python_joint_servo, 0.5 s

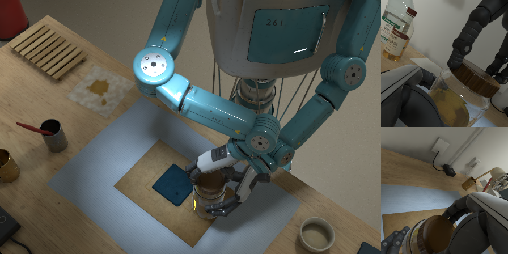R joints 80 31 -91 91 61 -116 155, 475 -252 180, 1 0 -100, -11 -99 0, 65, tips 13 7 124, 21 87 125, 5 87 125. L joints 44 -14 -76 36 24 12 95, 472 -251 99, -11 -95 -28, -99 11 1, 78, tips 14 -2 124, 21 -94 126, 4 -95 126. Torso joints 372. Camera 957 -380 1182, -54 8 -84, 12 99 2
right.servo_j([1.389, 0.548, -1.582, 1.593, 1.072, -2.020, 2.700])
right.gripper.move(0.065)
right.move_thumb(0.013, 0.007, 0.124)
right.move_index(0.021, 0.087, 0.125)
right.move_middle(0.005, 0.087, 0.125)
left.servo_j([0.769, -0.243, -1.333, 0.627, 0.411, 0.205, 1.656])
left.gripper.move(0.078)
left.move_thumb(0.014, -0.002, 0.124)
left.move_index(0.021, -0.094, 0.126)
left.move_middle(0.004, -0.095, 0.126)
torso.move(0.372)

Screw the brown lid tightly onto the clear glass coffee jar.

right.servo_j([1.389, 0.547, -1.581, 1.587, 1.070, -2.018, 2.694])
right.gripper.move(0.071)
right.move_thumb(0.013, 0.004, 0.124)
right.move_index(0.021, 0.090, 0.125)
right.move_middle(0.004, 0.091, 0.125)
left.servo_j([0.744, -0.245, -1.282, 0.640, 0.404, 0.190, 1.610])
left.gripper.move(0.084)
left.move_thumb(0.014, 0.001, 0.124)
left.move_index(0.021, -0.098, 0.125)
left.move_middle(0.004, -0.098, 0.126)
